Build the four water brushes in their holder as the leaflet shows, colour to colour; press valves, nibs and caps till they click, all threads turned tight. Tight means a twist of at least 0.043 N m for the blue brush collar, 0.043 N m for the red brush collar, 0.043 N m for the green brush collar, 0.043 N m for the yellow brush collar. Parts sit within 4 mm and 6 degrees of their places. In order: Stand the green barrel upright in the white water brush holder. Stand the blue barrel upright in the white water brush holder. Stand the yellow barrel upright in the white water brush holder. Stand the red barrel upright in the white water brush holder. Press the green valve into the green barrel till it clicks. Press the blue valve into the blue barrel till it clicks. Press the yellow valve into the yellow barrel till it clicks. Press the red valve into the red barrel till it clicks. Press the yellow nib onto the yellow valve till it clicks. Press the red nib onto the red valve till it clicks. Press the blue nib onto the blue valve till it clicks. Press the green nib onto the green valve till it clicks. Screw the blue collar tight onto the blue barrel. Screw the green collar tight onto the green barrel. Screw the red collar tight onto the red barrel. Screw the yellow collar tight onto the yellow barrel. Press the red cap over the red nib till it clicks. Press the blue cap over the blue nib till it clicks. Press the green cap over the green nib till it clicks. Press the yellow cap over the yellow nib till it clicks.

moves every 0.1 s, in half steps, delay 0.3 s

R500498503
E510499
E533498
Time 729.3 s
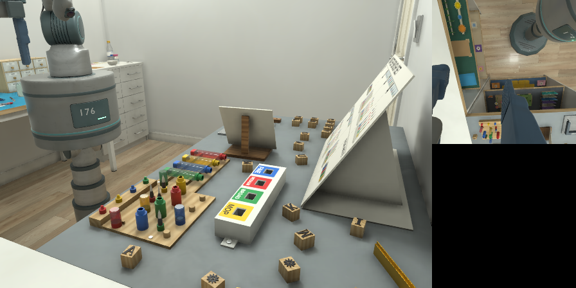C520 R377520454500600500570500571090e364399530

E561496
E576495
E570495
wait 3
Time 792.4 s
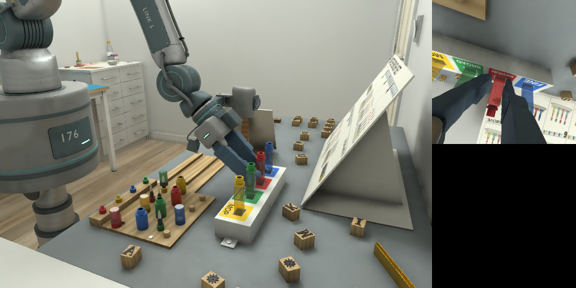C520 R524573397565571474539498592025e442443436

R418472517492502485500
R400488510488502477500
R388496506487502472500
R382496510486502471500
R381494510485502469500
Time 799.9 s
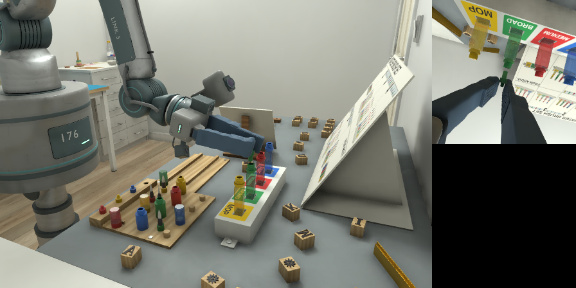C520 R521552380587529460542498591011e436444427

R497510503
R498510501
R498510501
R499510503
R497514503
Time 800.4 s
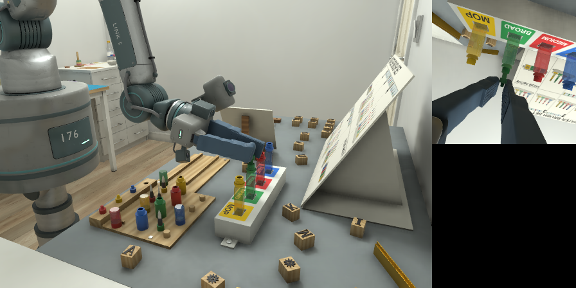C520 R521554380587529461542498591011e437446426

R497514503
R496514502
R499498503500500500500
R499498503501500502500
hold
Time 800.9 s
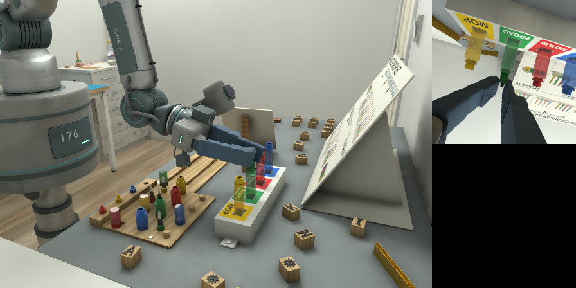C520 R521556380588528460542498591011e438449425

hold
hold
hold
R496498502500500500510
R496498502501500502508
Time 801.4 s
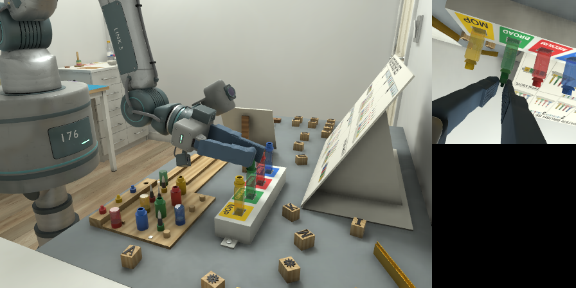C520 R521556380587528461542498591011e438448425

hold
hold
R493494505
R477486513
R459480521
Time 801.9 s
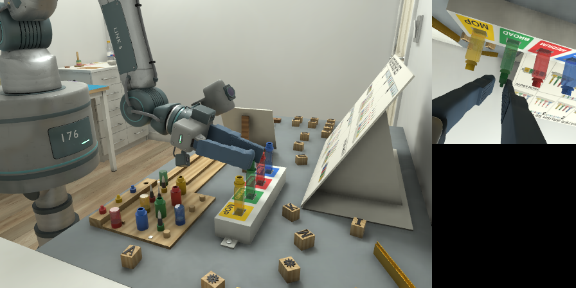C520 R521557380587529461542498591019e438448425

R444480523
R431490522
R412498523
R394504526497498499500
R383506526
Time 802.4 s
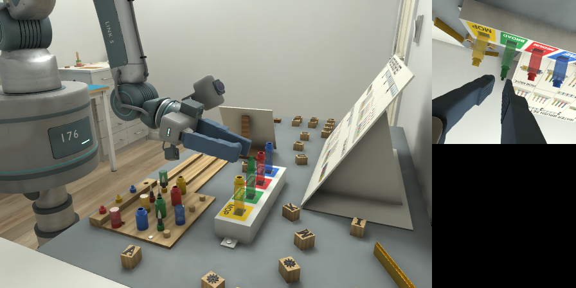C520 R514554384587529461542498591019e435443426

R381506525
R381506526
R382508528
R385514526497500499500
R397528523
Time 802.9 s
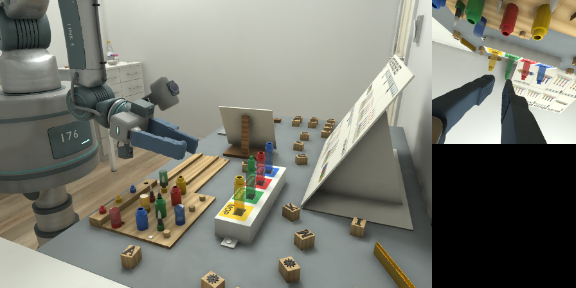C520 R484555390587529461541499591019e425441416

R429556517
R461572511
R485564506
R493542505
R499518503
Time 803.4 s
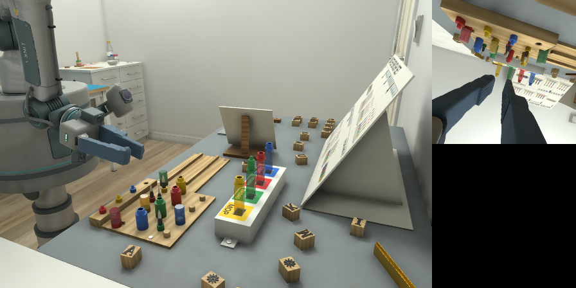C520 R461561396588528461541499591019e417451403

R499504503
hold
hold
R503504503498500501500
R506510504
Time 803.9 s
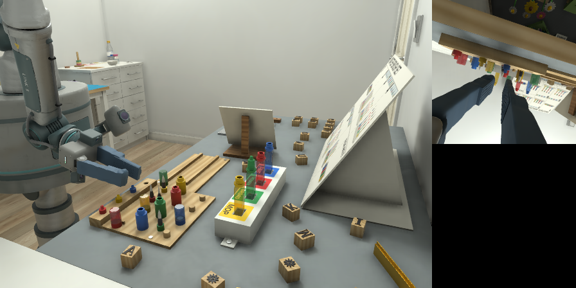C520 R459571396588528461541499591019e418463398

R505518502
R502522499
R499520498
R500514500
R500504500
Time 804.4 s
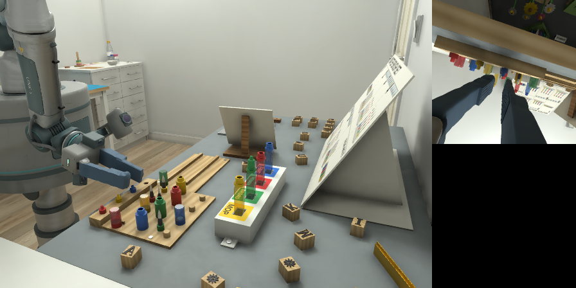C520 R460574396588528461541500591019e420467397

R498500501
hold
hold
hold
R499498503500502500488
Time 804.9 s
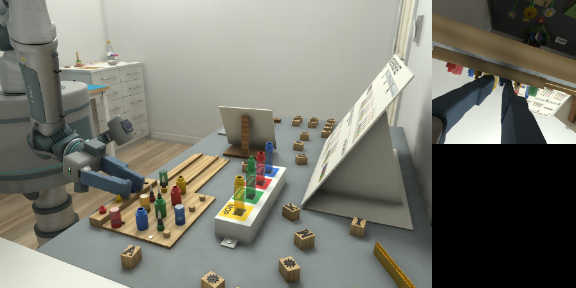C520 R461577396588528461541500591019e420469397

hold
hold
hold
hold
R499490503
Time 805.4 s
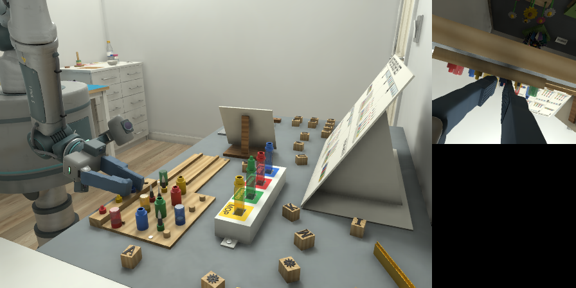C520 R460577395587528460542500591012e420469397

R499478503
R499454503
R501430502
R513414505500498500500
R530412508500496500500
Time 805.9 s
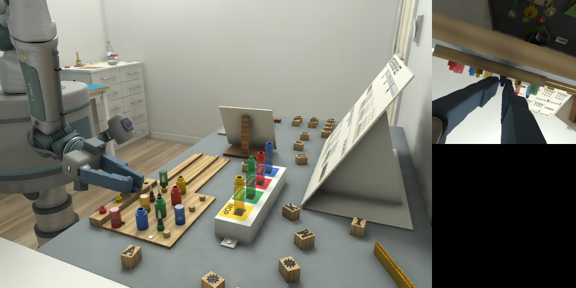C520 R460574396587528460542500591011e420464398

R561428514500494500500
R589452518500494500500
R609472521500492500500
R613484522500492500500
R610488523500492500500
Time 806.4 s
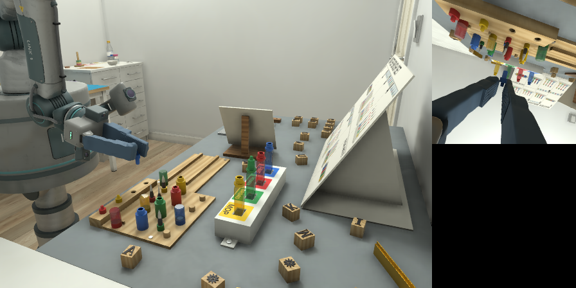C520 R469556397588528463539499592011e422443413

R610490525500490500500
R611488524500490500500
R612488523500490500500
R610488523501492502500
R609490523501492502500
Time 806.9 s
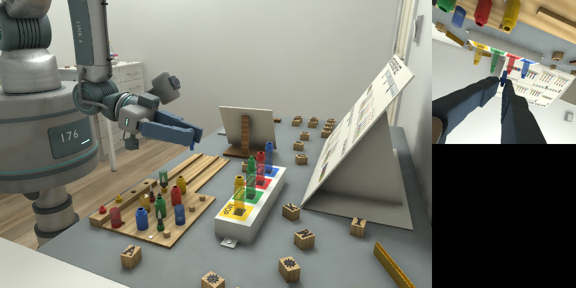C520 R495553401590529468533500594011e432440426

R604490520500492500500
R594492518502492499500
R566498514
R533502509500496500500
R509504502
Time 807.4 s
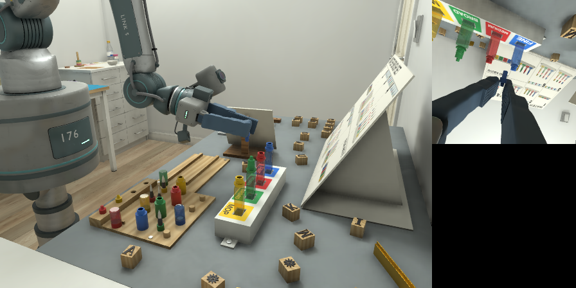C520 R524551407592529475526500597011e440441437

hold
R498500498
hold
hold
hold
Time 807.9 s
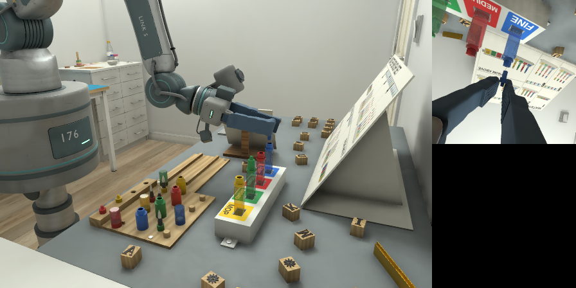C520 R533551409593529478523499597011e443443438

hold
R496498501504500499500
R496500499
R498504498
R498506500
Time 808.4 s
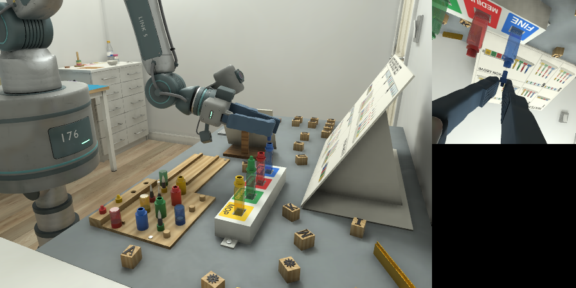C520 R533551408593529478523499597011e443443438

R498508502
R498508502
R498508500
R498510500
R498510500
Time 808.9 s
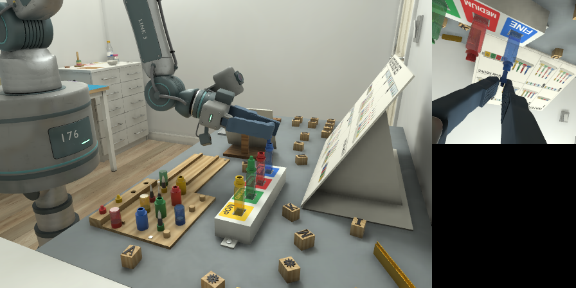C520 R533553408593529479523497597011e444445438

R498510500
R498512500
R498514500
R498514500
R498498500500500500500
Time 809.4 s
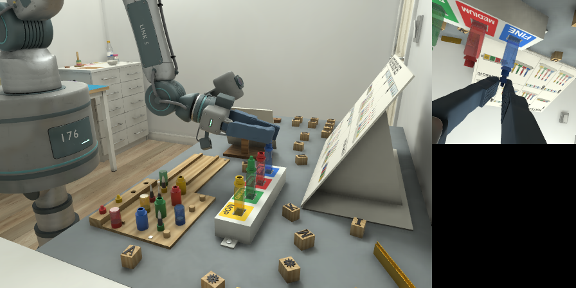C520 R533555408593529479523497597011e445447437

hold
hold
hold
hold
hold
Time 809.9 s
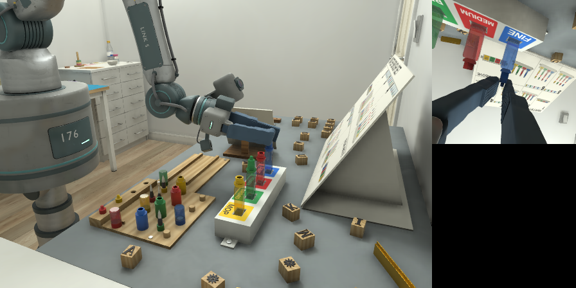C520 R533556408593529479523497597011e445448437

R496498501500500500510
R496498503502500502508
hold
R498496500500500500500
R498496500
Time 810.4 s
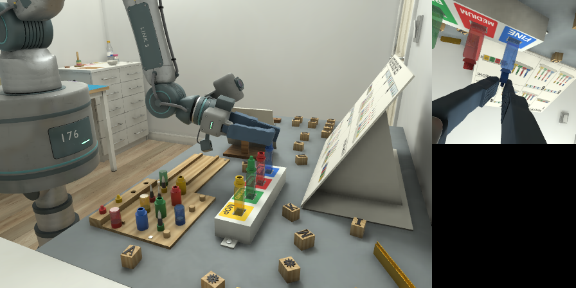C520 R533556408593528479523497597012e445448437

R486490504
R469482511
R453480510
R443486501500502500500
R431494487498504500500
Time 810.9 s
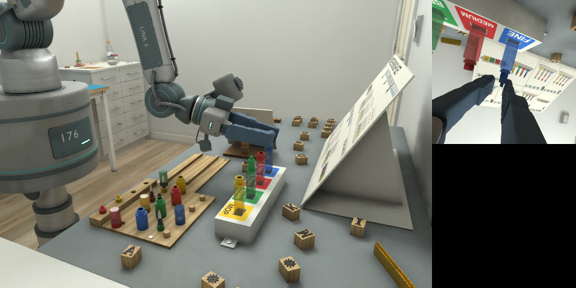C520 R532556409593529479523497597019e444445437

R410500475498506500500
R396502467500508500500
R390502464500510498500
R390504465498510498500
R389506465498508500500
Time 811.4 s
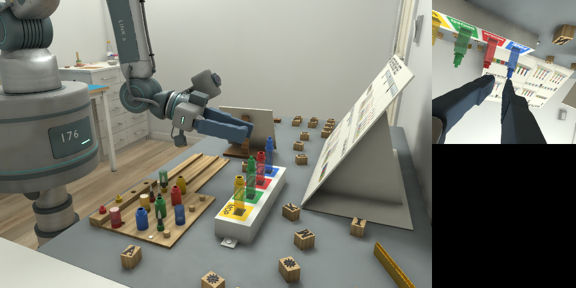C520 R516554407593529476526497597019e439442433

R389504464498508501500
R389502461498508501500
R390504463498510501500
R389504465497510499500
R392510466497508499500
